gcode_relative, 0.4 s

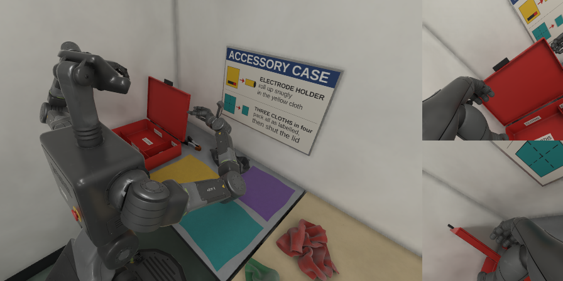R 555 170 1095, -36 93 0, 92 36 -17, 61, tips 15 10 124, 21 86 126, 4 86 125, -12 86 122, -27 87 110. L 328 452 1219, 33 1 -94, -94 0 -33, 70, tips 15 -6 125, 21 -91 126, 4 -90 125, -12 -90 121, -28 -92 108. Base. Camera -124 -537 1559, 64 54 -55, 67 -74 5

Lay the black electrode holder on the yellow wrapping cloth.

T1 G91 G1 X2.6 Y4.7 Z-1.2 A3.0 B1.0 C0.5 S60.8
T1 M100 (thumb) 0.1 -6.3 -0.1
T1 M100 (index) 0.5 2.9 0.0
T1 M100 (middle) 0.0 1.0 0.0
T1 M100 (little) 0.1 0.6 -0.8
T2 G91 G1 X0.5 Y-1.0 Z4.2 A-0.4 B-0.6 C0.0 S69.5
T2 M100 (thumb) 0.0 5.9 0.1
T2 M100 (index) 0.0 -1.2 0.0
T2 M100 (middle) 0.0 -1.4 0.0
